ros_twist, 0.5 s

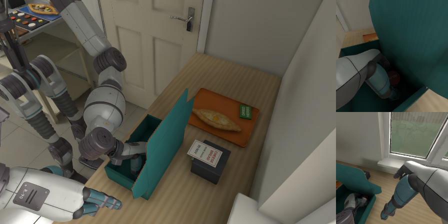R 694 -363 322, -2 46 -89, 100 -2 -3, 83, tips 21 -14 152, 22 125 154, 8 54 93. L 709 -136 23, 45 -14 -88, -28 -96 1, 56, tips 22 -7 153, 22 -112 155, 8 -54 93. Base. Camera 919 -467 783, -28 61 -74, 89 45 3

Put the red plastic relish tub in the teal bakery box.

right_twist: {linear: {x: 0.000, y: 0.000, z: 0.000}, angular: {x: 0.00, y: 0.00, z: 0.00}}
right_gripper: {position: 0.083}
right_thumb: {thumb_x: 0.000, thumb_y: 0.000, thumb_z: 0.000}
right_index: {index_x: 0.000, index_y: 0.000, index_z: 0.000}
right_middle: {middle_x: 0.000, middle_y: 0.000, middle_z: 0.000}
left_twist: {linear: {x: -0.009, y: 0.003, z: 0.021}, angular: {x: 0.00, y: 0.00, z: 0.00}}
left_gripper: {position: 0.047}
left_thumb: {thumb_x: 0.000, thumb_y: 0.006, thumb_z: 0.000}
left_index: {index_x: 0.001, index_y: -0.003, index_z: 0.000}
left_middle: {middle_x: 0.001, middle_y: -0.001, middle_z: 0.002}
cmd_vel: {linear: {x: 0.000, y: 0.000}, angular: {z: 0.000}}
